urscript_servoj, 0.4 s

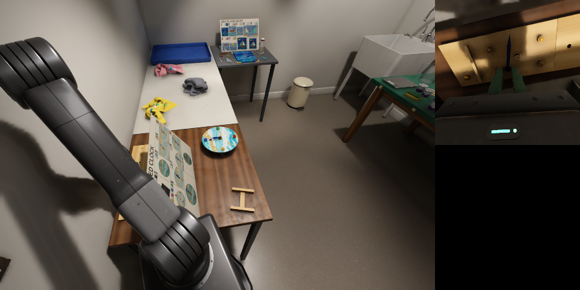R joints -27 52 108 -1 21 139, 436 116 42, 0 0 -100, 93 -37 0, 17. Torso joints 533. Base. Camera -96 -32 775, 62 -28 -73, -41 -91 0
servoj([-0.4680, 0.9000, 1.8791, -0.0105, 0.3646, 2.4249])
rq_move(215)
set_torso([0.533])
set_base([0.000, 0.000, 0.0000])

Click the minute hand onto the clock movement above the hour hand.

servoj([-0.4658, 0.9093, 1.8778, -0.0107, 0.3566, 2.4229])
set_base([0.000, 0.000, -0.0002])
